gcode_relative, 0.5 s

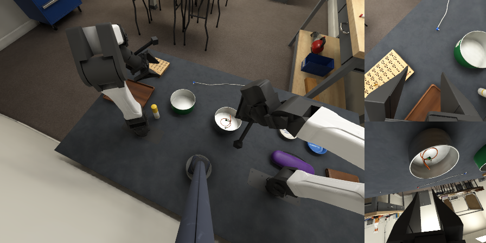R 249 -81 117, 67 18 -73, -20 98 6, 30. L 341 349 112, 38 -41 -83, -85 -52 -13, 75. Camera -103 25 624, 40 18 -90, 40 -92 0

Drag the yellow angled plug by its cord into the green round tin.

T1 G91 G1 X-11.8 Y33.9 Z-11.7 A-0.9 B-2.4 C1.6 S30.2
